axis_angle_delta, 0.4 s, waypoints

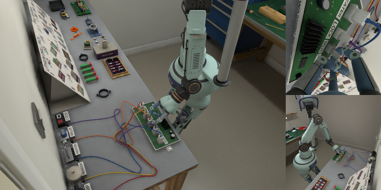R 350 273 44, 72 0 -70, 70 -2 72, 27, tips 0 29 103, 16 9 149, -16 8 149. Base. Camera 696 819 901, -32 -61 -73, -90 43 3

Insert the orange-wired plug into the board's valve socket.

position: 0.1 0.0 -0.3; rotation: -0.26 0.92 0.30 0.5; gripper: 2.5; thumb: 0.0 0.0 0.0; index: 0.6 0.4 0.0; middle: -0.6 0.3 0.0
base: 0.0 0.0 0.0
